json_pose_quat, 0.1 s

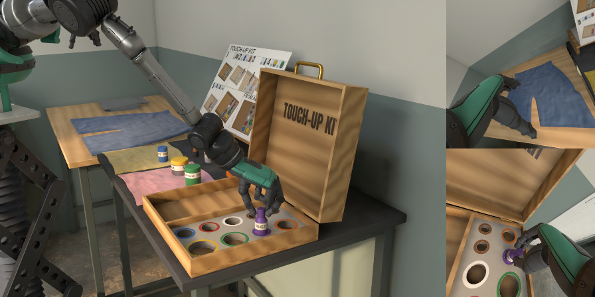R 243 -735 79, 6 0 -100, 67 -75 4, 17, tips 15 29 124, 24 60 126, 6 62 125, -10 43 56, -22 42 51. L 479 287 383, 0 0 -100, -100 1 0, 96, tips 15 12 123, 21 -106 124, 4 -106 125, -13 -107 122, -28 -104 102. Base. Camera -451 -1261 509, 70 64 -31, 66 -75 -3
{"right": {"position": [0.243, -0.735, 0.079], "rotation": [0.011, 0.934, 0.357, 0.029], "gripper": 0.017, "thumb": [0.015, 0.029, 0.124], "index": [0.024, 0.060, 0.126], "middle": [0.006, 0.062, 0.125], "ring": [-0.010, 0.043, 0.056], "little": [-0.022, 0.042, 0.051]}, "left": {"position": [0.479, 0.287, 0.383], "rotation": [0.000, 0.704, -0.711, 0.000], "gripper": 0.096, "thumb": [0.015, 0.012, 0.123], "index": [0.021, -0.106, 0.124], "middle": [0.004, -0.106, 0.125], "ring": [-0.013, -0.107, 0.122], "little": [-0.028, -0.104, 0.102]}, "base": [0.000, 0.000, 0.000]}

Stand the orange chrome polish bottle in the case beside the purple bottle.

{"right": {"position": [0.243, -0.735, 0.080], "gripper": 0.035, "thumb": [0.015, 0.022, 0.124], "index": [0.024, 0.072, 0.126], "middle": [0.006, 0.071, 0.125], "ring": [-0.010, 0.042, 0.059], "little": [-0.021, 0.040, 0.056]}}
